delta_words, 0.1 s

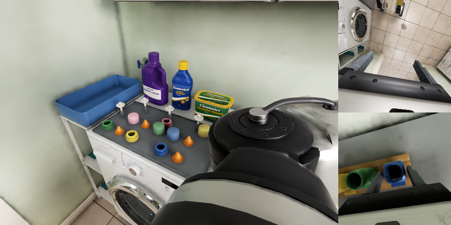R 613 430 417, 23 89 40, 86 0 -50, 65. L -365 63 -60, 0 100 0, -45 0 -89, 110. Base. Head -63 34. Camera 514, 0 56 83, 100 0 0

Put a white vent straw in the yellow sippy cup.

R left 1 up 31 away 1 tipaway 0 L right 0
